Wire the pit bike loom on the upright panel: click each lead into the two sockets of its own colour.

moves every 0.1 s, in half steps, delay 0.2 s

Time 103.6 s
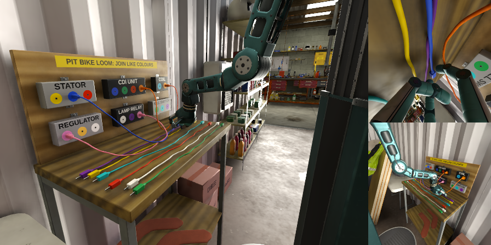C515 R490562476464563569472422556035t500530607i521512653m479512652e548493399

hold
hold
Ri492495500m509495501
Ri485491495m514492496
Ri484491494m515491495
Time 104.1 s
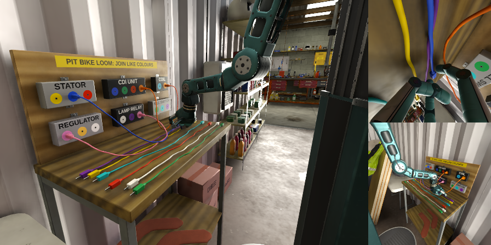C515 R490562476464563569472422556033t500530607i519511653m480511653e548493400

Ri482490490m518490490
R502502499499500498500i482490488m518489488
Ri482490488
Ri482490488
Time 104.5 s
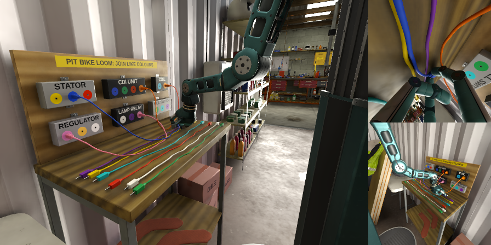C515 R490562476464563569471422556021t500530607i511506650m487507652e548493400

Ri482490487
Rt500500499
hold
hold
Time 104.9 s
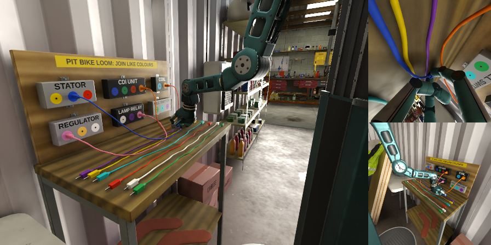C515 R490562476464563569471422556021t500530606i509505649m487508652e548493400

hold
R514492492
R530482483
R553480468
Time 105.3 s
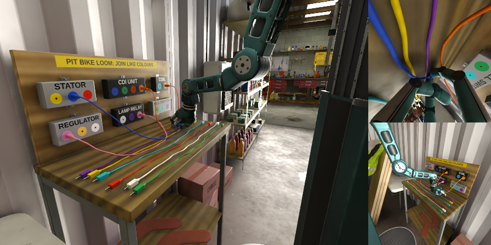C515 R491561476465563569471423556021t500530606i509505648m486508652e549493399

R565480452502498501500
R551466426502494501500
R521448410502488499500
R485436408500484500500
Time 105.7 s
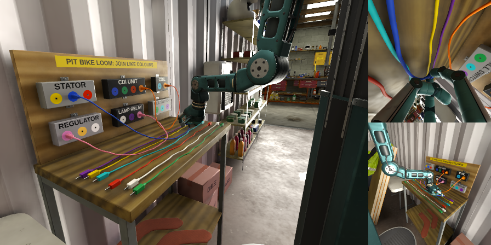C515 R502556466463563568470422555020t500530606i509505648m486508652e560495386

R461432416501480502500
R441432426501478502500
R430434431500476500500
R421432438501474502500
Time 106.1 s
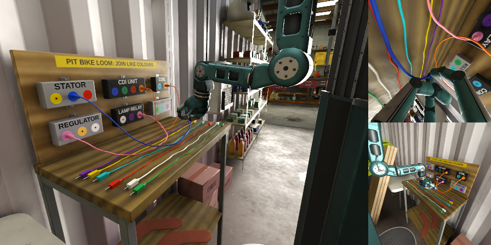C515 R495542448454562563463422551021t500530606i509505648m486508652e567495380

R418434441501474502500
R411436445501474502500
R408438450500476500500
R406440457500476500500
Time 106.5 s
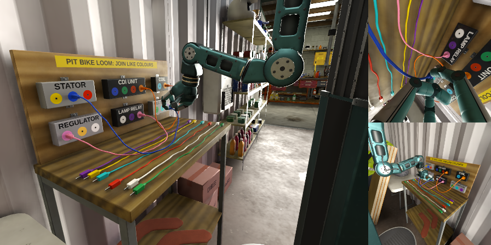C515 R478529435443562555456421543020t500530606i509505648m486508652e561496384

R402444464501478502500
R403452474501480502500
R407462488500484500500
R420476503500490500500
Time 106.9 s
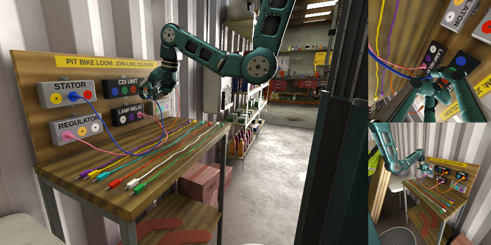C515 R458517428435561545450421535021t500530606i509505648m486508652e544493389

R434488511
R455496516
R469500515
R486500508
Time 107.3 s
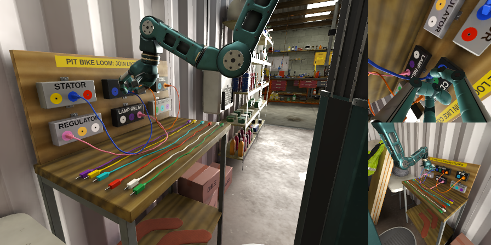C515 R443514430433561543448421533021t500530606i509505648m486508652e531489393

R495500504
hold
hold
hold
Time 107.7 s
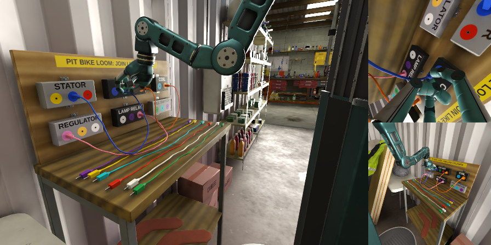C515 R441514431433561543448421533020t500530606i509505648m486508652e530488393

hold
R496500501498498501500
R492500502
R491498505
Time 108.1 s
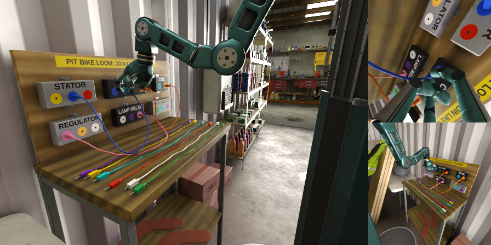C515 R441514431433561542448421533021t500530606i509505648m486508652e530488394

R489498505
R489500505
R489500505
R488500508
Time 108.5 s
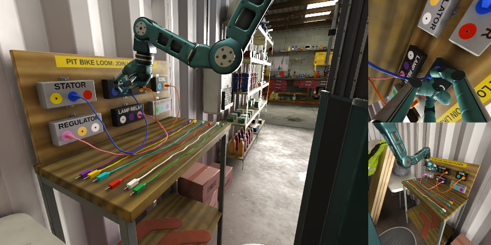C515 R439514432433561541448421533020t500530606i509505648m486508652e528487394

R484500509
R478502511
R475502514
R473504514
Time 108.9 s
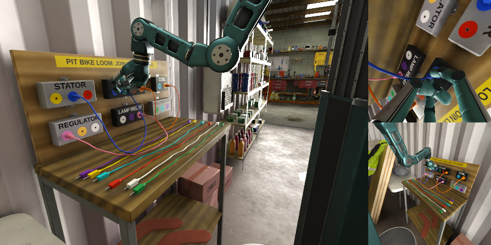C515 R437514433433562541448421533020t500530606i509505648m486508651e525486396

R471502515
R477504513
R481504512t500500501
R488502508
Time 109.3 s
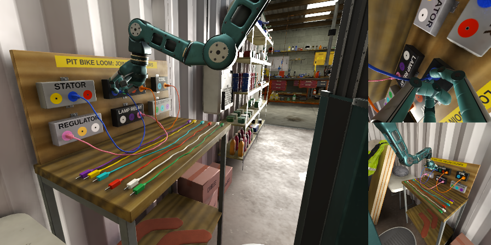C515 R435514434433562541448421533020t500530606i508505647m486508651e523484396

R493500504
R495500504t500499499
Rt500499498
hold
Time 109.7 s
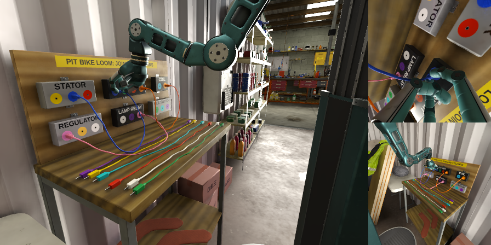C515 R435514434433561541448421533020t500530606i508505648m486508651e524485396

hold
Ri500500497m501499498
Rt500500501i509505499m490506499
Rt500501502i509505499m491505498
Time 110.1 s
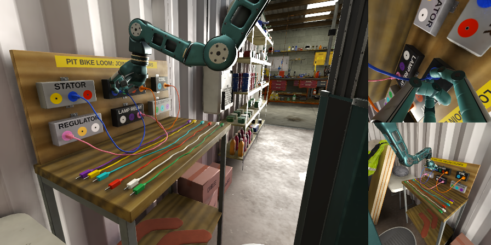C515 R435514434433561541448421533020t500529605i509505647m486508651e524485396

Ri509505498m490506498
Ri509505502m498501501
Ri504502505m502499503
Rt500500499i499499504m505497503
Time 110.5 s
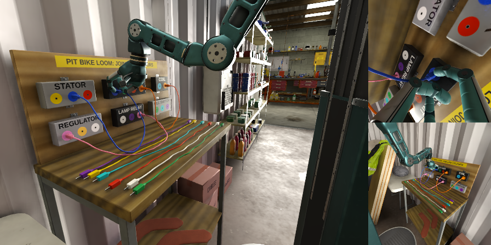C515 R434514435433561541448421533035t500530607i518511645m476514649e524485396

Rt500499498i497498503m504498502
Ri498499502
hold
Ri500500502
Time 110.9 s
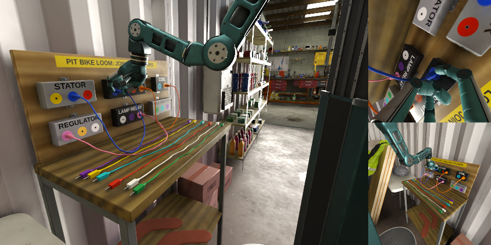C515 R435514435433561541448421533032t500529605i519511651m481511652e524485396

Rt500500501i500500501
R504498499t500501502
R515488494
R532478488
R559478482501502502500
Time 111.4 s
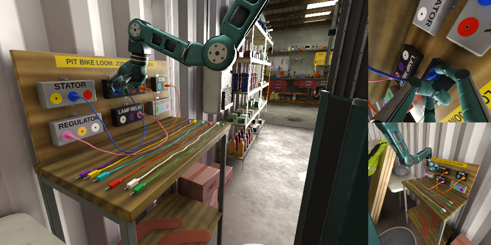C515 R435514434433561541448421533032t500529606i519511652m481511652e525485396

R582486482501506502500
R600506500501514502500
R605528525500520500500
R602546549496528495500
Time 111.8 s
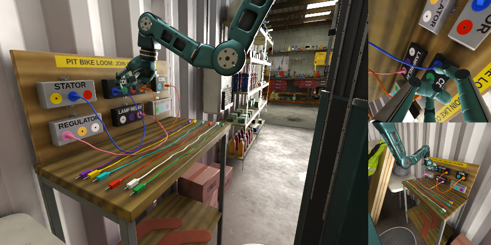C515 R448510431433561543450420534033t500530607i519511652m481511652e537491392

R593552562496532493500
R583556569496534495500
R578560573499536496500
R575560576499538496500
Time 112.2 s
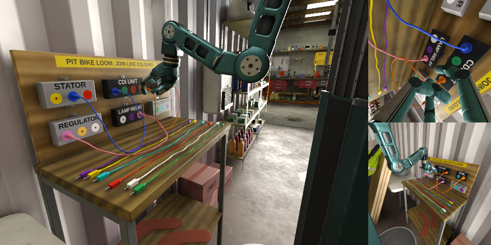C515 R470520441445563554456423545033t500530607i519511652m481511652e550494390

R573560577499538498500
R569560580498538499500
R566562581498538499500
R559556579498536499500
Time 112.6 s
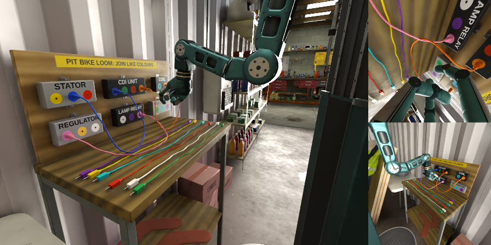C515 R486532457462565566468424557033t500530607i519511652m481511652e554495390

R551552575499534498500
R542542565499528498500
R534534551498522499500
R523524537498516501500
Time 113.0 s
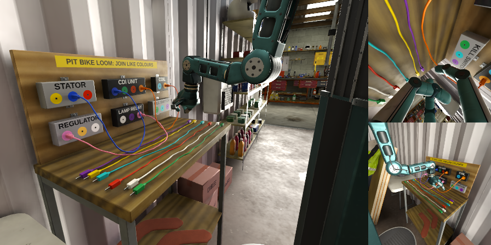C515 R499544473480566572483425564033t500530607i519511652m481511652e552494395

R516518527500512500500
R508510514
hold
hold
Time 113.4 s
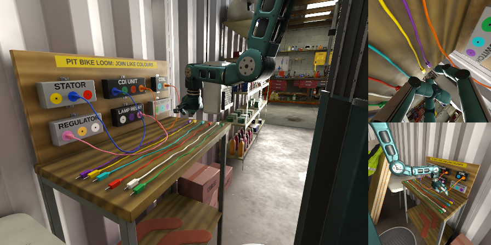C515 R504549480488567574490426566033t500530607i519511652m481511652e551493398

hold
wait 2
R500508500e499510502
R500524500e499524502
R500532500e499534502
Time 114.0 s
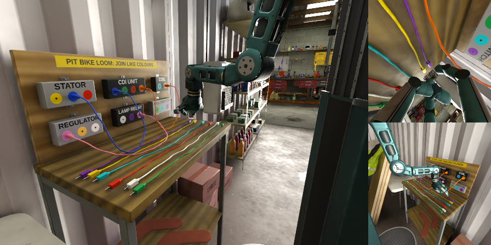C515 R504549481488567574490425566033t500530607i519511652m481511652e551494399

R498528501e498530501
hold
R500502500
hold
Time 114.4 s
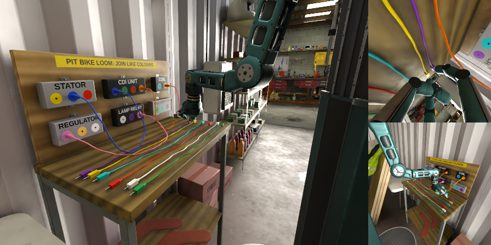C515 R504555481488567574490426566033t500530607i519511652m481511652e550499399

hold
hold
R489502505
R480500510
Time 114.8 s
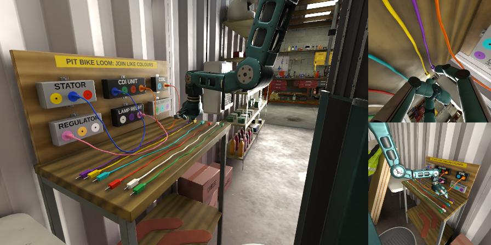C515 R504555481488567574490425566033t500530607i519511652m481511652e550499399

R477500513
R482500509
R489500505
hold
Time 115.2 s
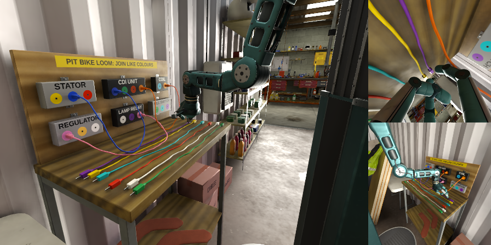C515 R500555483488567574490425566033t500530607i519511652m481511652e547498402

hold
hold
R502506501
R503514503498502499500
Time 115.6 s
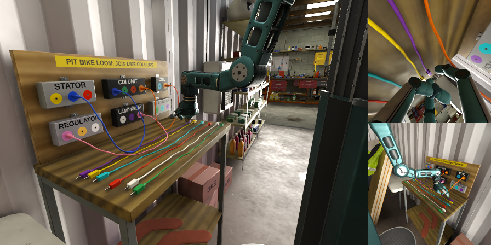C515 R500555483488567574490425566033t500530607i519511652m481511652e547498402

R502520506
R502520506500502500500
R503520503
R502518501
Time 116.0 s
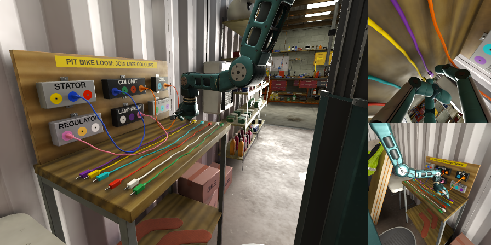C515 R500558484489567573490426567033t500530607i519511652m481511652e546497403

R500514500
R500508500
R507506504
R515502508
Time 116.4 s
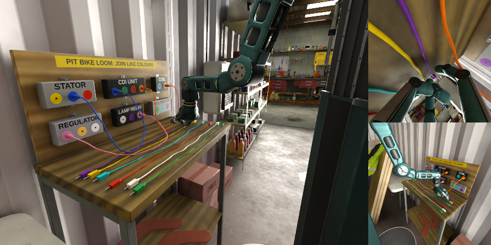C515 R500561484489567573490426566033t500530607i519511652m481511652e546497404

R517500509
R515500510
R509500516
R500500521
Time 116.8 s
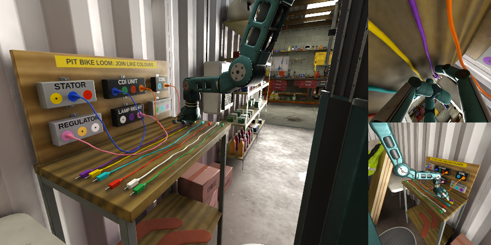C515 R503562486489567573490426566032t500530607i519511652m481511652e547497404

R498500521
R502500520
R504498522
R506500519
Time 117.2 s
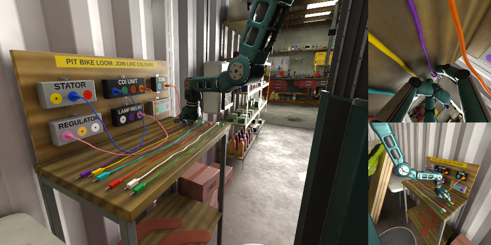C515 R504562490489567573490426566032t500530607i519511652m481511652e546496407

hold
R501500504m500500501
hold
hold
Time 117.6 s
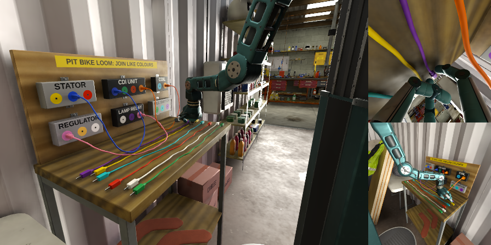C515 R505562493489567573490426567032t500530607i519511652m481511652e545496409

Ri491495500m509495500
Ri485491495m516491494
Ri484491493m518490491
Ri481489488m516491490
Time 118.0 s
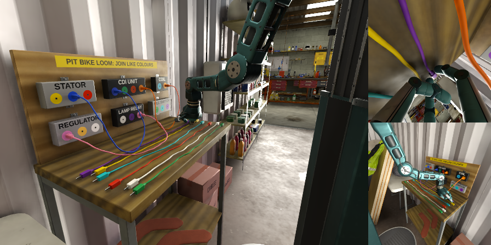C515 R505561493489567574491426566025t500530607i514508653m485508653e545495409

Ri482489488
Ri482489488
Ri482490487
Ri482490487
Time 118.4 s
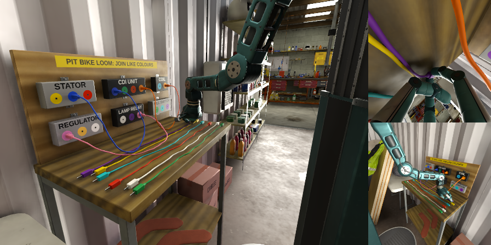C515 R504561493489567574491426566021t500530607i510506650m487508652e545495409

hold
hold
R503484497500498500500
R504466499500494500500
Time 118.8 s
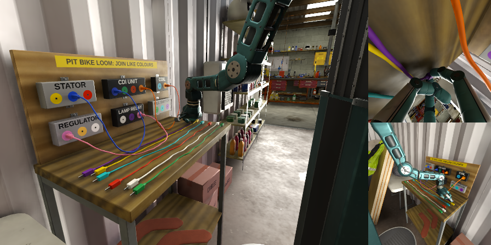C515 R504561493489567574491426566021t500530607i509505649m486508652e545495409

R505464503502480499500
R507478502502466499500
R507488504502456501500
R507486508502452501500
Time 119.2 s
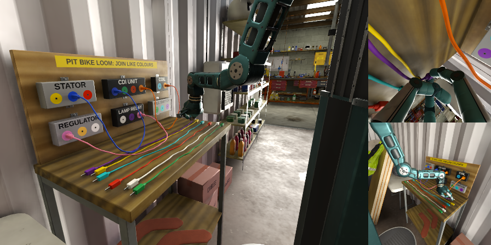C515 R505556493480567572482425564021t500530607i508505649m485508652e548497407

R505478511502448501500
R500468515502448501500
R488458522502448501500
R472454531503450503500
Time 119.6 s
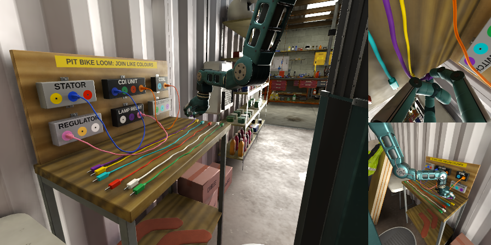C515 R506551495454565561461424552021t500530607i508505649m485508652e552497408

R449464540503454503500
R431480543503462503500
R426492540501476502500
R437500533500488500500
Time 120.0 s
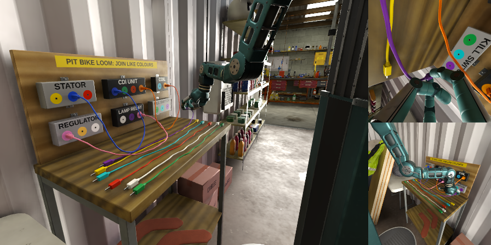C515 R496544502436562544449422536021t500530607i508505649m485508652e548491421

R453502524
R469500515500498500500
R486498508
R495498504
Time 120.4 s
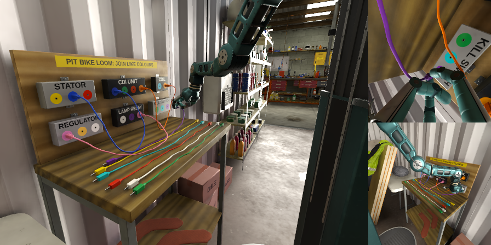C515 R485544508433562540447422533021t500530607i508505649m485508652e541483431

hold
hold
hold
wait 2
R494500500500508500500
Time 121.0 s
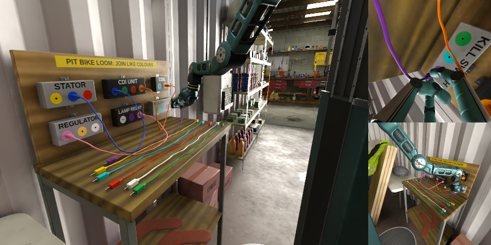C515 R485544508433562540447422533021t500530607i508505649m485509652e541483432

R487500500499514498500
R486500502499512498500
R489500505
R489500505
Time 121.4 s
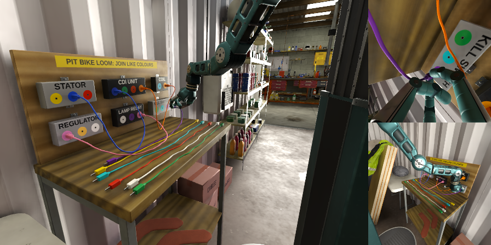C515 R483544509436563545449422536021t500530607i508505649m485509652e539483431

R489498505
R486500508
R482500509
R478500511
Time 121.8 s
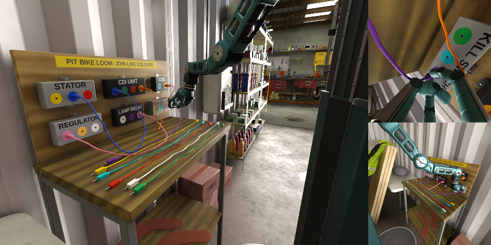C515 R481544510437563545449422537021t500530607i508504648m485509652e538480433

R476502511
R473500514
R472500517
hold
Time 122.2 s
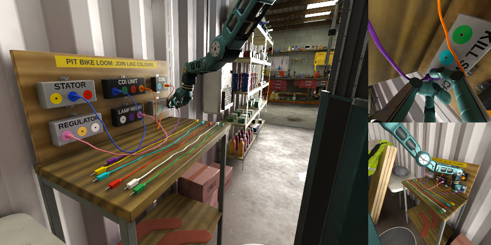C515 R478544511437563545449423537020t500530607i507504648m485509652e535476437

hold
R486500510
R493500506
R495500504t500499499
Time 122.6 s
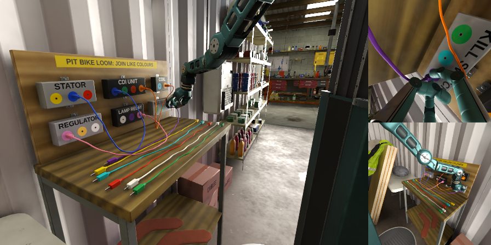C515 R478544511437563545449423537020t500530607i507504647m485509651e534476437

Rt500499498
hold
hold
Ri502501499m498501499
